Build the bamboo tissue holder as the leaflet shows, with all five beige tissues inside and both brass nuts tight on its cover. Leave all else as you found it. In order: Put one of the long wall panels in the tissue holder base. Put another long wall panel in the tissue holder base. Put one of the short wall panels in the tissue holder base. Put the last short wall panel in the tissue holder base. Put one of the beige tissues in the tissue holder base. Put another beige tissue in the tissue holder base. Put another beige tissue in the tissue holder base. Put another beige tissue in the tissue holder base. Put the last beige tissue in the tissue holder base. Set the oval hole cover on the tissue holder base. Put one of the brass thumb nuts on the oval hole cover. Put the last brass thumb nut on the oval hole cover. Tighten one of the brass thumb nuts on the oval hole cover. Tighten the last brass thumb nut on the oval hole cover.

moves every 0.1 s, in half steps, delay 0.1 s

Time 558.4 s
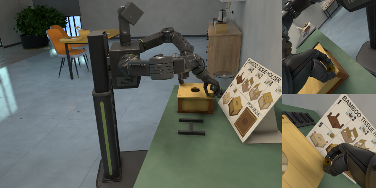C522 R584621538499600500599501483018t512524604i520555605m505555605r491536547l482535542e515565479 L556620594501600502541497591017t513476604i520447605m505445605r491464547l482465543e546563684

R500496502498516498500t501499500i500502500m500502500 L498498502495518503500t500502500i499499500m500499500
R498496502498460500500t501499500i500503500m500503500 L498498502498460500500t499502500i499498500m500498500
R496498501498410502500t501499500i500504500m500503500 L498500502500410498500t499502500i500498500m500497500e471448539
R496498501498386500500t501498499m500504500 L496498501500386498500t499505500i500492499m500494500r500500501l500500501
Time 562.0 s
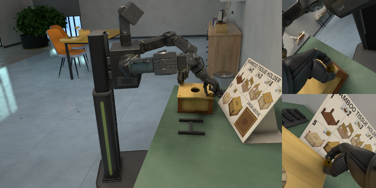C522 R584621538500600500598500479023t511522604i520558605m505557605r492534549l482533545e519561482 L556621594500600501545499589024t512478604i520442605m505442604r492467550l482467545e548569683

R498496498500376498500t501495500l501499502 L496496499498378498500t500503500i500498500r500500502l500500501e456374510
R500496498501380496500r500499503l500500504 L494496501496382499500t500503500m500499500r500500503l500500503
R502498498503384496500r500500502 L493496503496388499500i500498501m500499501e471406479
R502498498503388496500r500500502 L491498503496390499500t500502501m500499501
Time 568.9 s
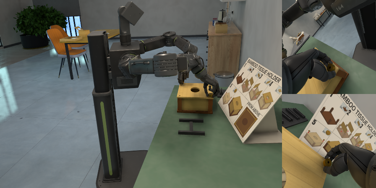C522 R584621538500600501594501467019t509523604i521554605m505554605r492533549l482533545e520562483 L557621594501600501556499583019t514475604i520442605m505445605r492466550l482467545e548570682

R498498502498414500500t502498500i500503500m500503500 L495498503500414500500t500502500i500497500m500497500e472454542
R498498502498386500500t503495500i500506500m500505500r500500501l500500501 L495498503500386498500t500503500i500496500m500496500
R498498500498376498500t503495500m500505500r500500503 L496498501498376498500i500499500e457390525
R498496498501378496500i499503500l500501503 L496496499496380499500e456368494
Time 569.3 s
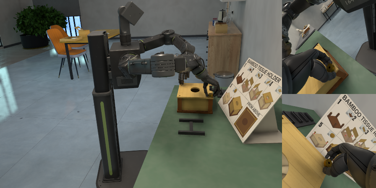C522 R584621539499600500600501497025t510520604i521558605m505558605r492533550l482533545e515563480 L556621595500600502529498596025t514478604i520440605m505441605r492466550l482467545e546565686

R501496496503384496500t501499500m501502500l500500503 L494498501496386499500e467394482
R502496498503388496500r500500502 L493498503496390501500e483442481
R500496500503386496500r499501503l501499502 L494498501496386501500m500501500
R500496502502376498500i501494499l500500501 L496496499496376499500
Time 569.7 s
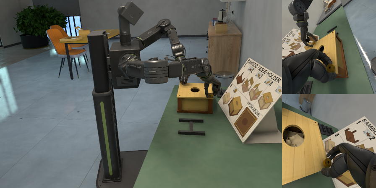C522 R584621538499600499582501557035t512517604i518566606m505562605r492533553l482533548e509567476 L556621595500600502467498594027t514479604i520440605m505440605r492466550l482467545e540548685

R499496504502364498500t500503500i502499499m500497500l500500501 L498496498497364495500t499498500i500502500m500503500r500500505l500501505
R499496504502356498500t501500500i502502500m500495500 L501496496497356495500t499497500i500504500m500504500e524468386
R499496506504356499500m500495500 L501496496499356496500t499497500i500504500m500505500l500500504e505432355
R499496508504374501500t500499500m500495500 L498496500499374494500t499497500i500504500m500505500e489422356
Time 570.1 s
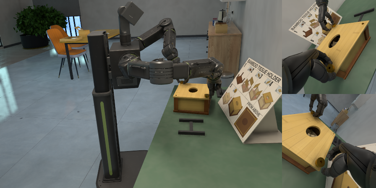C522 R585621537500600498518502598031t513518604i518563605m506558605r491534555l482533550e520569481 L556621595498600501410498543023t513478604i520443605m505443605r492467555l482468550e544544671

R495496507504400501500t500501500i502501500m500499500 L498496502501400494500t500498500i500499500m501500500e476428374
R497498506502436500500t500507499i500496500m500498499r500500499 L497496504501436496500t501492498i500502499m500502498r500500499l500500499
Rt501513497i499492499m500496498r500500498l501501498 Lt502487496i499505498m499507496r500500497l501500498
Rt500501500i500498500m500497500r501500500l501500500 Lt502485495i499507498m499509496
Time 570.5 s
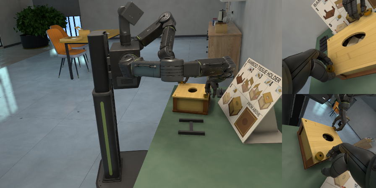C522 R584621538501600501470500595029t513519604i520564605m506556605r491534555l482533550e527569486 L556621594499600500400499496020t512477604i520445605m506443605r492466555l482467550e541536657

Rt499501501i501496500r500500501 Lt502485495i499507498m499510496l501500498
Ri501497500 Lm500509497r500500498l501500498
R498498502t500502500i500496500l500500501 Lr500500498
Rt500503500i500496500 Lt500490498i500503500m500506498r500500498l500500498
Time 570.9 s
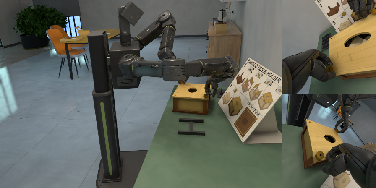C522 R584621538500600500464500593020t512523604i520558605m506553605r492534555l483533550e529569487 L556621594500600500400500490017t513475604i519447604m505445605r492467552l483467547e541535655

Rt500496500i500502500m500506500 L498498502r500500498l500500498
Rt500492500i500505500m500509500 Lr500500498
Ri500506500 Lt499490497r500500498l500500498
R498498502t500496500
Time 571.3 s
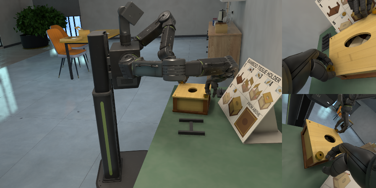C522 R584621538500600500464500593027t512520604i520559605m506559605r491534556l482533550e529569487 L556621594500600500400500490017t513476604i520447605m505445605r492467550l483467545e541535655

hold
Lr499499499l500499499
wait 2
R498480502
R492464501 Lr500499499l500499499
R474464495e482484489
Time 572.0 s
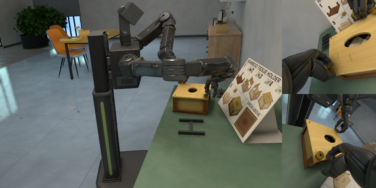C522 R584620538500600500464500593032t512517604i520562605m506562605r491534556l482533550e529569487 L556621594500600500400500490017t513476604i520447605m505445605r491466548l482466543e541535655

R455478490e467488478
R453502490
R461518493
R476526496
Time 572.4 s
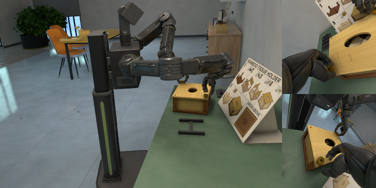C522 R580617537501600500464500593032t512517604i520562605m506562605r491534556l482533550e524567484 L556621594500600500400500490017t513476604i520447605m505445605r492465547l482465543e541535655

R488526500
R494518501
hold
hold
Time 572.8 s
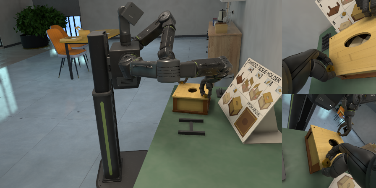C522 R577621536500600500464500593032t512517604i520562605m506562605r491534556l482533550e522569483 L556621594500600500400500490017t513476604i520447605m505445605r492465547l482465542e541535655

Rt500503500i500498500m500497500
Rt500505500i500495500m500495500
Rt500505500
Rt500504500i500495500m500495500
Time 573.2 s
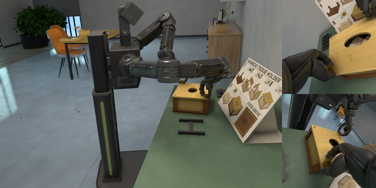C522 R577621536500600500464500593026t513520604i520559605m506558605r491534556l482533550e522569483 L556621594500600500400500490017t513476604i520447605m505445605r492465547l482465542e541535655

Rt500504500i500495500m500495500
Rt500501500i499500500m499500500
Rt501507498i499498499m500499499r500500499l500500499
Rt501513496i499496498m500496497r500500497l500500498
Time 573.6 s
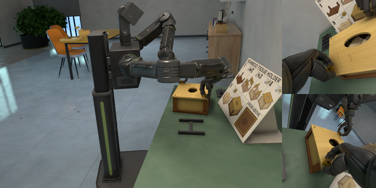C522 R577621536500600500464500593021t512522605i520556605m505555605r491534556l482533550e522569483 L556621594500600500400500490017t513476604i520447605m505445605r492465547l482465542e541535655

Rt502517495i499493498m500493497l501500498
Rl501500498
Rt502516495i499493498m499493498r500500498l501500498
Ri499492498r500500498
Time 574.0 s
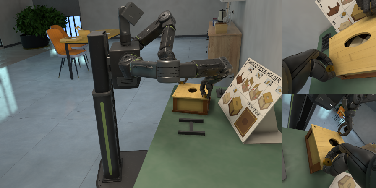C522 R577621536500600500464500593018t512524604i519555605m505554604r491534553l483533548e522569483 L556621594500600500400500490017t513476604i520447605m505445605r492465547l482465543e541535655

Rt502517495r500500498l500500498
Rm500494498r500500498l500500498 Lt498491498i499503499r500499500
Rr500500498
R498498502500504500500 L500498502500502500500
R497498504500522500500r500501498l500501498 L497498504500522500500t499489497i500505499m500508498
R497498504500548500500 L499498504500546500500e497502540
